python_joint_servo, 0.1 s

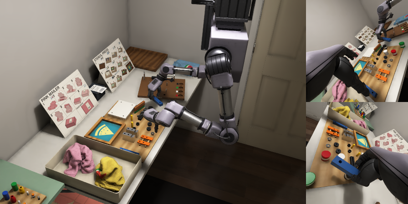R joints -8 16 101 41 -65 -46, 400 -281 135, 0 0 -100, 72 69 0, 19, tips 15 29 124, 22 63 126, 5 63 125, -12 43 56, -28 40 51. L joints -21 14 134 50 -66 -40, 360 171 288, 22 -27 -94, -60 72 -35, 96, tips 15 12 123, 26 -105 124, 5 -106 125, -16 -106 122, -40 -102 103. Torso joints 762. Base. Camera 156 1563 1450, 11 -80 -59, -99 -14 1
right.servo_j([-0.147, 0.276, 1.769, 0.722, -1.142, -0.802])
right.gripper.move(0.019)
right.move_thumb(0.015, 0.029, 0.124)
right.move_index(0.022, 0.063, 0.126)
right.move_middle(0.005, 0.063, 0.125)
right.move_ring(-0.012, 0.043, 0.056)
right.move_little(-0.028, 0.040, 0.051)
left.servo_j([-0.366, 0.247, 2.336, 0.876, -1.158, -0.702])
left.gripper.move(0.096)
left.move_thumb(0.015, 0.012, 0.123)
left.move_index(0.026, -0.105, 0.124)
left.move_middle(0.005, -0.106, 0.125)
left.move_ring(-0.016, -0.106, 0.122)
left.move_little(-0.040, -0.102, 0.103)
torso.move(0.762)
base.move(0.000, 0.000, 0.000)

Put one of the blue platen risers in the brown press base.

right.servo_j([-0.217, 0.450, 1.731, 0.827, -0.965, -0.675])
right.gripper.move(0.004)
right.move_thumb(0.019, 0.056, 0.114)
right.move_index(0.021, 0.047, 0.121)
right.move_middle(0.005, 0.049, 0.120)
left.servo_j([-0.366, 0.244, 2.336, 0.873, -1.160, -0.704])
